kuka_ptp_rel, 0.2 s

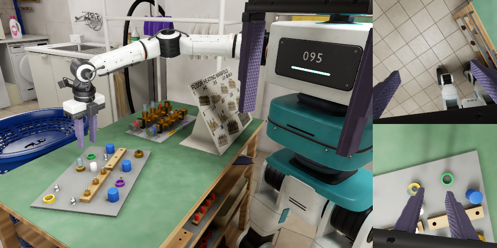R joints 93 49 -111 52 -85 74 -112, 578 -510 899, 6 -14 -99, -90 -43 1, 39. L joints 115 31 -81 79 -72 115 -127, 474 183 1207, 0 0 -100, 0 -100 0, 128. Torso joints 388. Base. Camera 737 354 1328, -51 -76 -41, -83 55 1

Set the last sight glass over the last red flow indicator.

R: PTP_REL {A1 -2.44, A2 -4.77, A3 1.14, A4 -5.75, A5 0.58, A6 -1.88, A7 -7.59}
